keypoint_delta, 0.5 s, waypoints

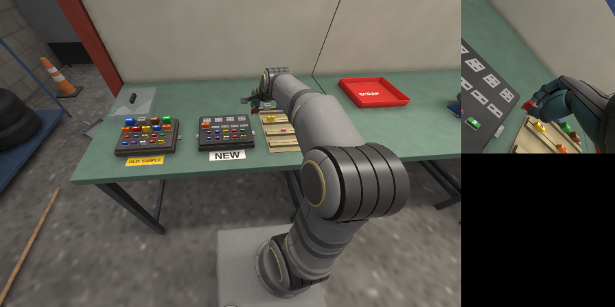R 93 403 538, 0 99 10, -9 -10 99, 4, tips 13 31 104, 20 47 105, 5 47 105. Base. Camera 505, 0 78 62, 100 0 0

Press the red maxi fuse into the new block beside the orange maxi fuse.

R368503473499499504500500495t502519491i498491496m500491496 B500500500
